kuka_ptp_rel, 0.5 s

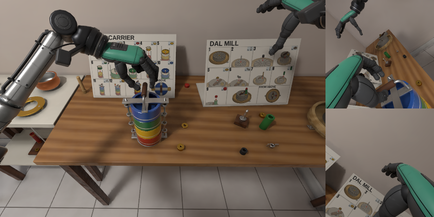R joints 55 74 -34 115 54 -46 34, 578 -295 379, 56 10 -82, 81 14 57, 96, tips 15 -19 120, 21 113 120, 3 113 122, -12 114 118, -26 105 102. L joints 54 34 -33 98 97 -81 -43, 474 54 267, 2 -32 -95, -2 95 -32, 29, tips 14 -25 124, 23 -69 125, 6 -69 125, -10 -40 66, -22 -39 59. Torso joints 304. Base. Head 0 42. Camera 112 0 541, 70 0 -72, 0 -100 0

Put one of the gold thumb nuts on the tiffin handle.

L: PTP_REL {A1 0.35, A2 -0.07, A3 0.04, A4 -0.06, A5 0.09, A6 -0.19, A7 0.25}
L: GRIP(47.7)
L: SET_thumb({thumb_x -0.2, thumb_y 22.0, thumb_z 1.6})
L: SET_index({index_x -3.0, index_y -23.8, index_z 1.6})
L: SET_middle({middle_x -1.0, middle_y 19.5, middle_z -21.8})
